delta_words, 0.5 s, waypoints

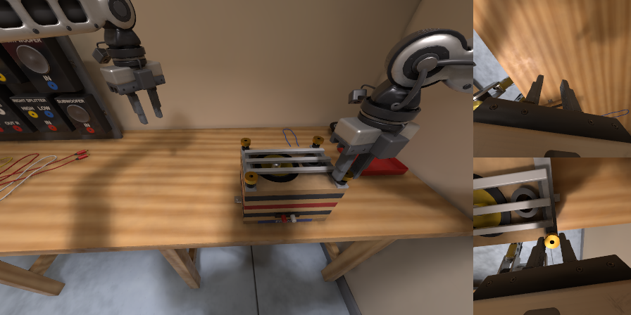R 235 242 237, 0 100 0, 99 0 15, 28. L -230 186 395, 0 100 0, 56 0 83, 34. Base. Head 0 40. Camera 1302, 0 64 77, 100 0 0

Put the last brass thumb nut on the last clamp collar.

R down 2 away 2 cw 62 close 28 L left 1 B500500500
